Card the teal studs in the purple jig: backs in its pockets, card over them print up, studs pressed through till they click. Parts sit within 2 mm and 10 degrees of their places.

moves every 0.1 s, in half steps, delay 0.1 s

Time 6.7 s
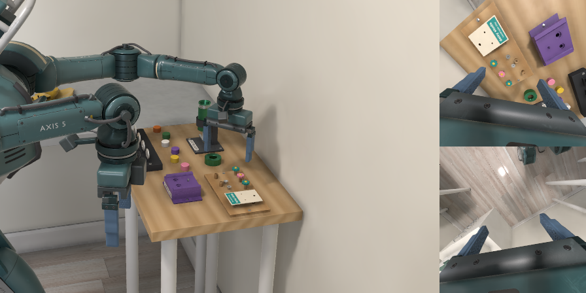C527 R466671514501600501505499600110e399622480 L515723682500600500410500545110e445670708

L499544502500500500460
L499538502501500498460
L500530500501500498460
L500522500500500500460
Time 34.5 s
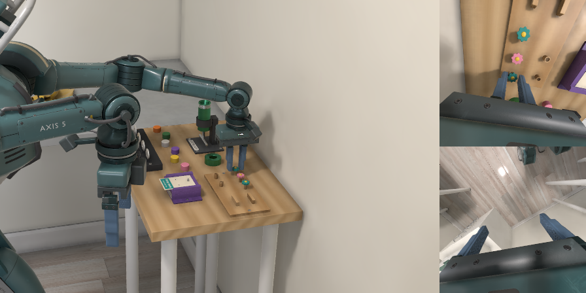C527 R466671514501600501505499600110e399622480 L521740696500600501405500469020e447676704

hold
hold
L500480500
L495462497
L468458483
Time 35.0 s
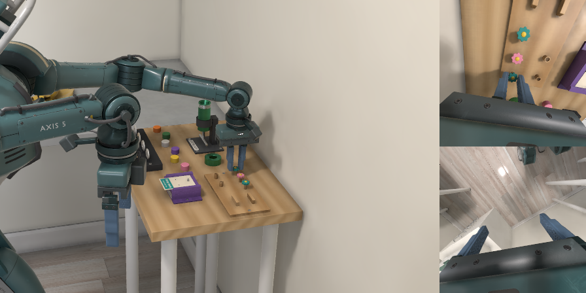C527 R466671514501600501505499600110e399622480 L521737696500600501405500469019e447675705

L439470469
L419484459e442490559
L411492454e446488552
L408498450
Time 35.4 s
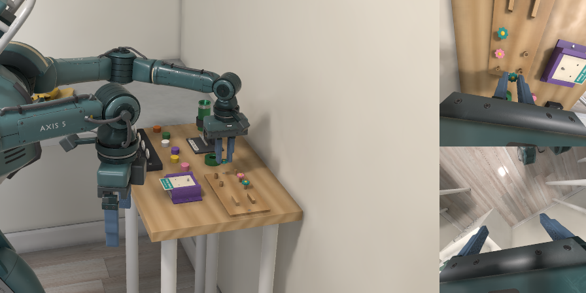C527 R465671514501600501505499600110e399622480 L510732690500600501405501469019e439673714

L408500450
L413502455500500500500
L419502459
L436504467
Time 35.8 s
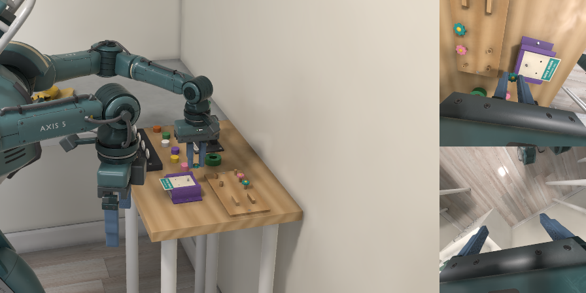C527 R466671514501600501505499600110e399622480 L489732680501600501405501469019e427672723

L454506475
L474512485
L488516493
L497512498
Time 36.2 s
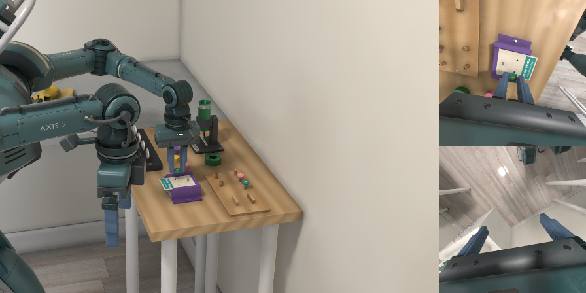C527 R465671514501600501505499600110e399622480 L481733675500600501405500469019e425673725

hold
hold
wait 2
L500504500
L500508500
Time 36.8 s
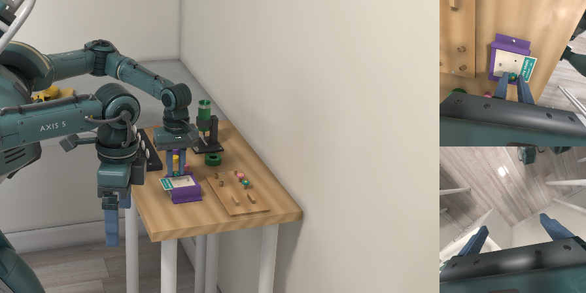C527 R466671514501600501505499600110e399622480 L480735675500600501405500469019e425673725

L500512500
L500512500
L500512500
L500510500
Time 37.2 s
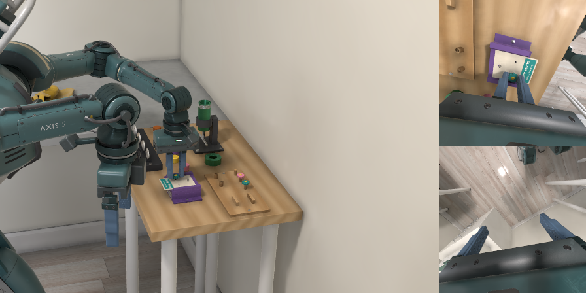C527 R466671514501600501505499600110e399622480 L480737675500600501405500469019e425674724

L500508500
L500506500
hold
hold
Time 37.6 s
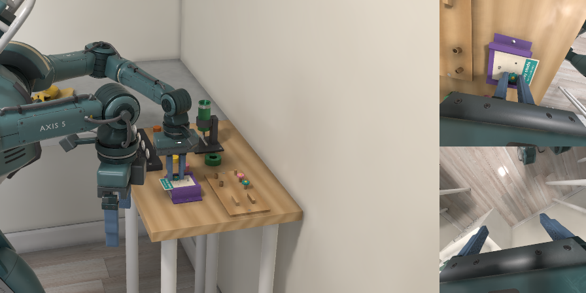C527 R465671514501600501505499600110e399622480 L480738675500600501405500469019e425674724

L500506500
L500510500
L500512500
L500514500
L500516500
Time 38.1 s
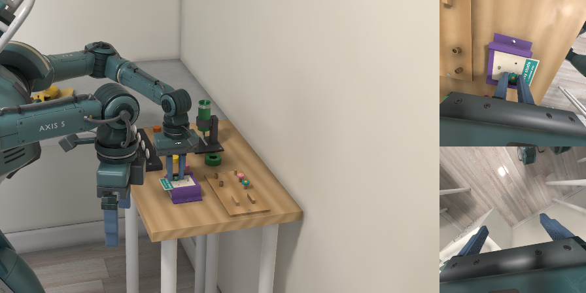C527 R465671514501600501505499600110e399622480 L480739675500600501405500469019e425675724

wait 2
L500508500
L500504500
L500502500
hold
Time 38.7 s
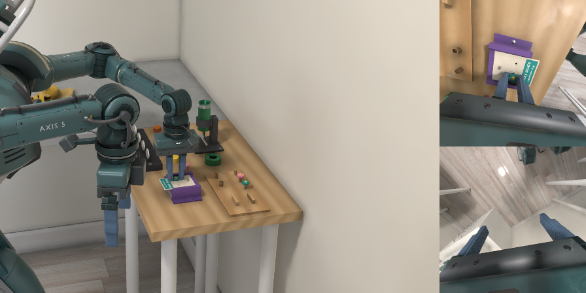C527 R465671514501600501505499600110e399622480 L481739675500600501405500469019e425675724

hold
L500502500500500500510
L500502500500500500509
hold
hold
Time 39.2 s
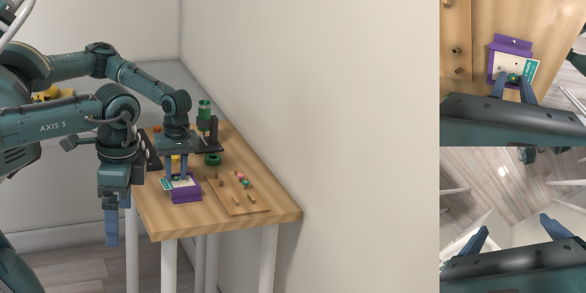C527 R465671514501600501505499600110e399622480 L481739675500600501405500469028e425675724

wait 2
L509484501
L525470501
L562474502
L593490504e562500458
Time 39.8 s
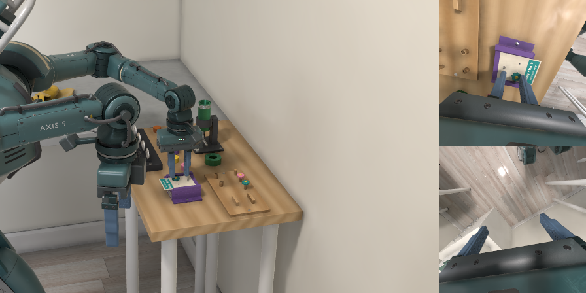C527 R465671514501600501505499600110e399622480 L484735675500600501405500469028e426674724

L611500505e571500447
L613502506500500500500
L611502505
L606502505500500500500
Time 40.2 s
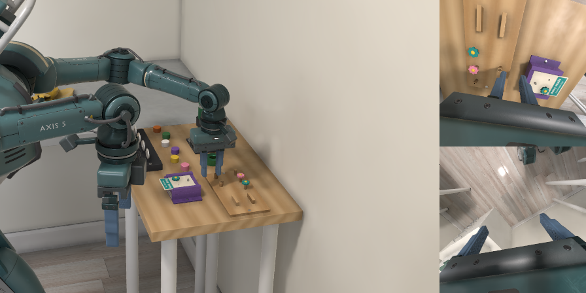C527 R466671514501600501505499600110e399622480 L507735676499600501405500469028e440675713

L596502503
L580504503
L552512503
L528522503
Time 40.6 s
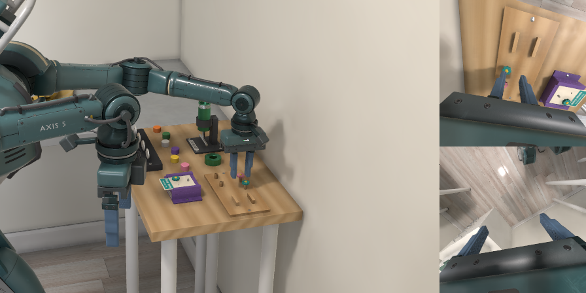C527 R466671514501600501505499600110e399622480 L526735677499600501405500469028e454675694

L511526502
L504522500
L500514500
L500506500
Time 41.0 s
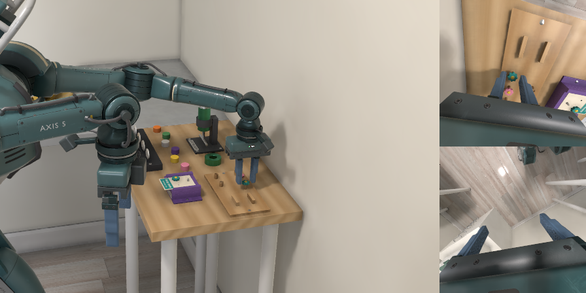C527 R466671514501600501505499600110e399622480 L528739677500600501405500469028e455677692

hold
hold
hold
L500500500500500500481
hold
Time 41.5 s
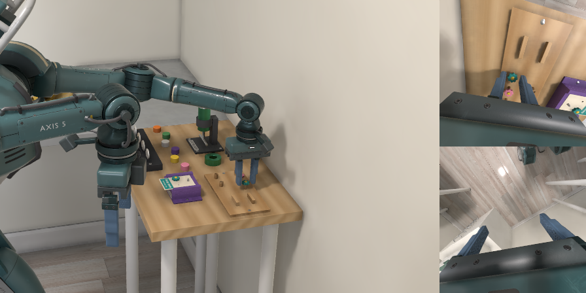C527 R466671514501600501505499600110e399622480 L528740677500600501405501469027e455677691

hold
hold
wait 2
L500480500
L494462499
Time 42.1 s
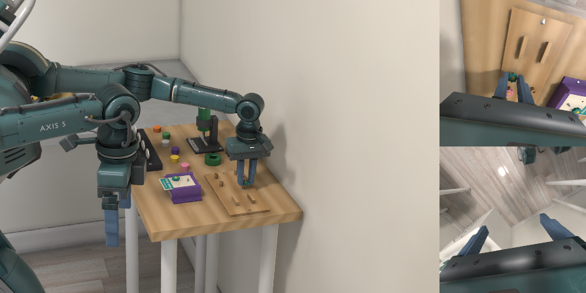C527 R466671514501600501505499600110e399622480 L528740677500600502405500469019e455677692

L466458494e477480547
L434470486e457486572
L411484482e447496578
L401494479e444498571
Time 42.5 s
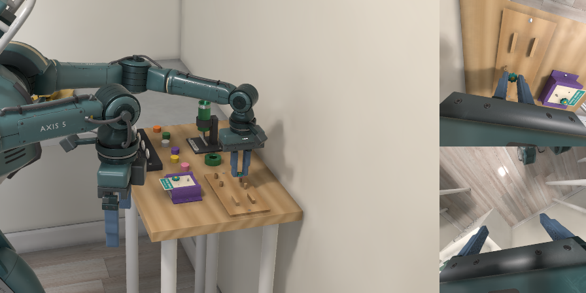C527 R466671514501600501505499600110e399622480 L519732675501600502405501469019e448674704

L398498479
L398500479
L403500480
L412502480
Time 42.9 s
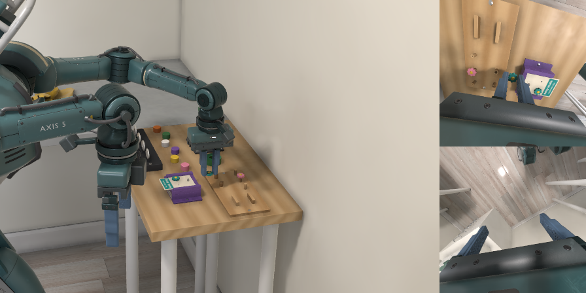C527 R465671514501600501505499600110e399622480 L500732671500600501405501469019e439674714

L429504483
L447508487
L469512493
L488516497
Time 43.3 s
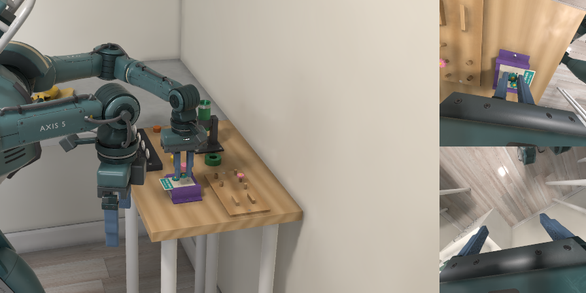C527 R465671514501600501505499600110e399622480 L484733668499600501405500469019e431674721

L498512499
hold
L500500500
hold
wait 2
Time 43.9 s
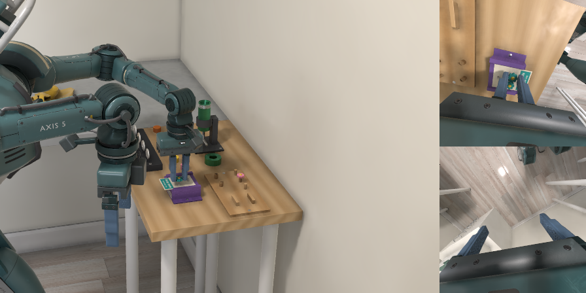C527 R466671514501600501505499600110e399622480 L483735668499600500405499469019e431675721

L500504500
L500508500
L500510500
L500510500
L500512500
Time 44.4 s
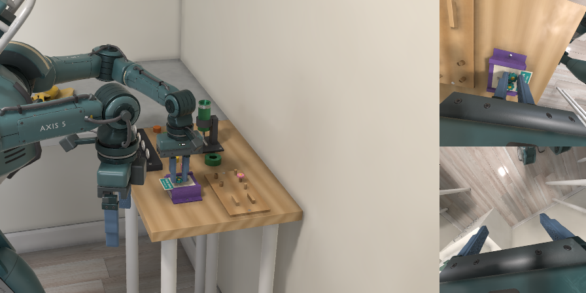C527 R466671514501600501505499600110e399622480 L483736668499600500405499469019e431675721

L500512500
L500508500
L500504500
L500502500
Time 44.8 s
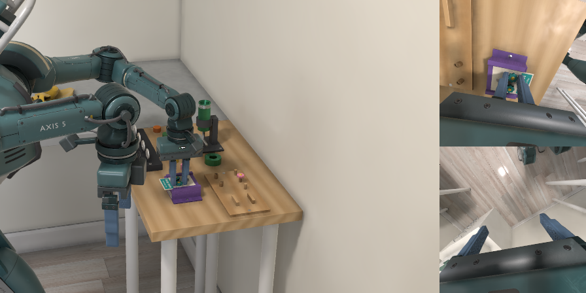C527 R465671514501600501505499600110e399622480 L483738668499600500405499469019e431676720

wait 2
L500506500
L500510500
L499512502
L500514500
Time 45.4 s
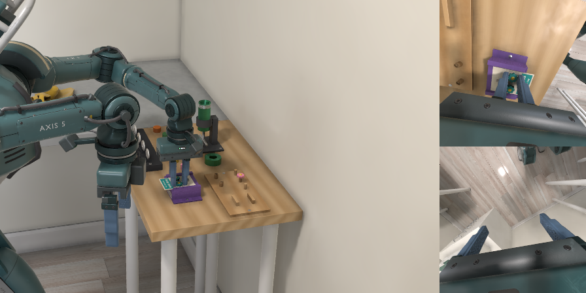C527 R465671514501600501505499600110e399622480 L483739668499600501405500469019e431676720

hold
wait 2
L499508502
L499504502
L500502500
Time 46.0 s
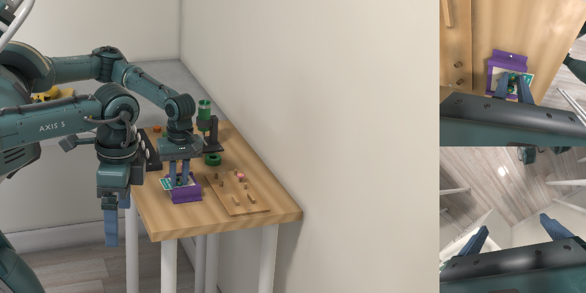C527 R465671514501600501505499600110e399622480 L483739668499600500405499469019e431676720

hold
hold
L500502500500500500510
L500502500500500500509
hold
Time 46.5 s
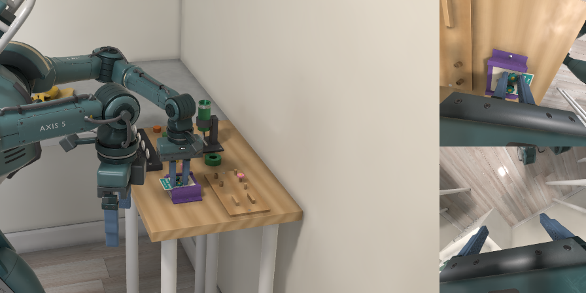C527 R466671514501600501505499600110e399622480 L483739668499600500405499469029e431676720

hold
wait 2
L499482502
L497462501
L489440496e500472504
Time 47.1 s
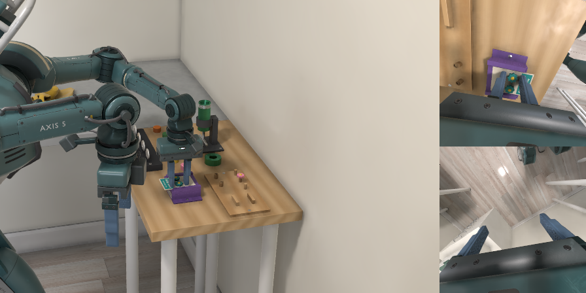C527 R466671514501600501505499600110e399622480 L483737668499600500405499469028e430675721

L479426492500500500540
L469418489500500500540
L462424487500500500540
L463438488502500501540
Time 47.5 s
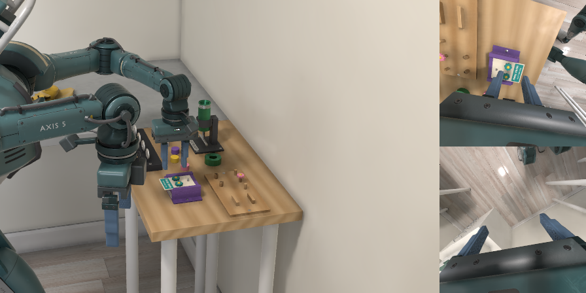C527 R466671514501600501505499600110e399622480 L478721666499600500405500469048e429669723

L471452490502500501540
L481466493500500500540
L489480496500500500539
L494492499
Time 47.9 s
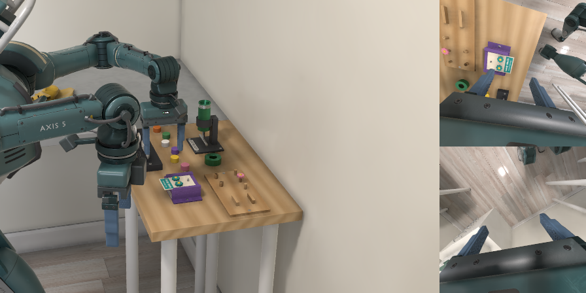C527 R466671514501600501505499600110e399622480 L473712665500600501405500469084e428667723

hold
hold
hold
hold
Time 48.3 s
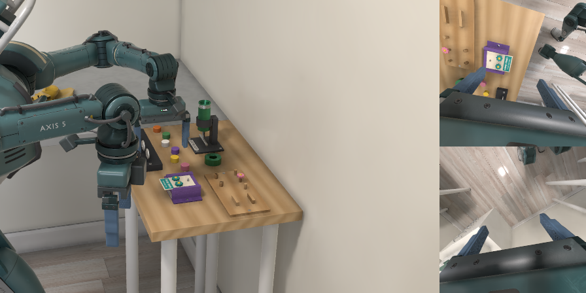C527 R466671514501600501505499600110e399622480 L472711664500600501405500469109e428667723

L511514502500500500460
L520526505500500500460
L527538509499500502460
L528542512500500500460
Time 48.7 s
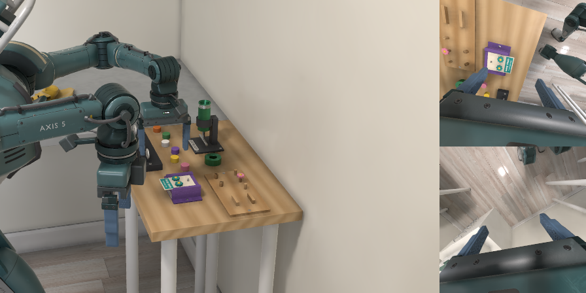C527 R465671514501600501505499600110e399622480 L474714665499600501405500469097e429668723

L529544510500500500460
L529542510500500500460
L525540508498500499460
L518538506498500499460
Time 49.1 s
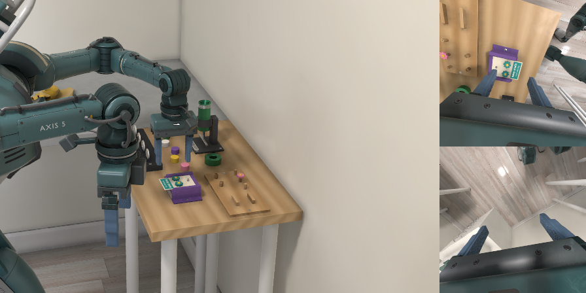C527 R465671514501600501505499600110e399622480 L480723667499600501405499469061e430671722

L511534504501500498460
L508530502501500498460
L504528500500500500466
L502528501e501504498
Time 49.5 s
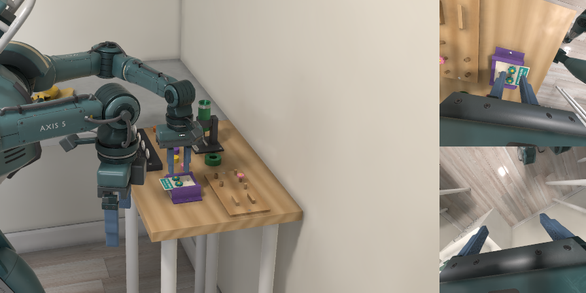C527 R466671514501600501505499600110e399622480 L483730668500600501405500469025e431674721

L500526500e500502500
L500520500
L500516500
L500512500
